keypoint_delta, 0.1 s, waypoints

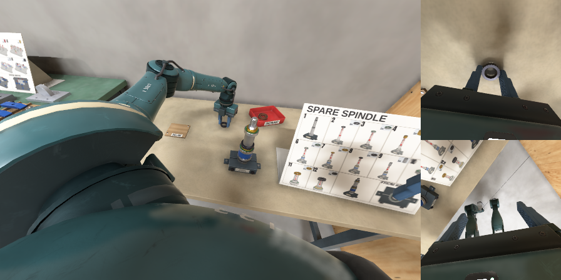R 365 231 57, 0 100 0, 69 0 -72, 110. L 75 483 592, 0 100 1, 85 0 -53, 38. Base. Head 46 46. Camera 505, 0 72 69, 100 0 0

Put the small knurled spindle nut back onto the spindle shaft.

R500500500 L501463498493499507506499490 B500500501 E497498
